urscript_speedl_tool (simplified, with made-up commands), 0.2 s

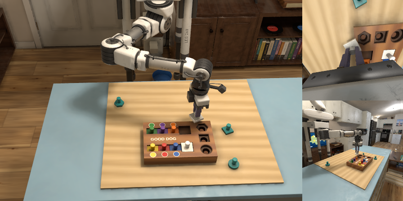R 186 991 927, 0 100 1, 19 0 -98, 16. Base. Camera 1093, 0 71 71, 100 0 0

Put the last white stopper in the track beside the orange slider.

speedl(in_tool([-0.151, 0.122, 0.005, 0.03, 0.01, 0.36]), a=5)
rq_move(239)
set_base([0.000, 0.000, 0.00])
